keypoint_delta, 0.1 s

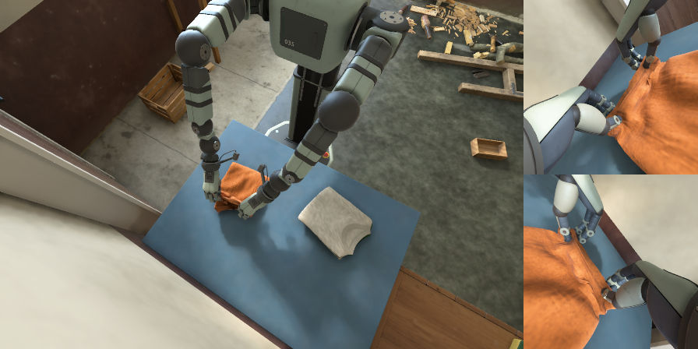R -201 878 274, 6 97 -23, -15 -22 -96, 1, tips 14 39 101, 17 52 106, 3 54 105, -10 48 102. L -98 878 218, -23 97 -4, 78 21 59, 2, tips 14 -35 103, 17 -50 105, 3 -49 105, -11 -45 103. Base. Camera 1748, -4 93 37, 100 5 0

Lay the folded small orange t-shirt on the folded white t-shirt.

R502511509497495481498495490t500508497i500489496m500497499r500500500 L507510505484496489491496495t501486494i500511496m500505498r500500500
